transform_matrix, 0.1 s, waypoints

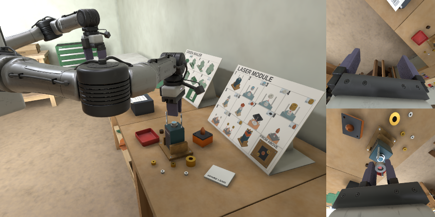R 433 -535 173, 0 0 -100, -97 -26 0, 25. L 441 -80 330, 0 0 -100, 0 -100 0, 94. Base. Camera -128 -963 495, 69 60 -40, 63 -77 -6
right matrix: 0.258 -0.966 -0.002 0.433 -0.966 -0.258 -0.001 -0.535 0.001 0.002 -1.000 0.173; gripper: 0.025
left matrix: 1.000 0.000 0.000 0.441 0.000 -1.000 0.000 -0.080 0.000 0.000 -1.000 0.330; gripper: 0.094
base: 0.000 0.000 0.000

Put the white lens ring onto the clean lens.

right matrix: 0.258 -0.966 0.001 0.432 -0.966 -0.258 0.000 -0.532 0.000 -0.001 -1.000 0.148; gripper: 0.017
base: 0.000 0.000 -0.001
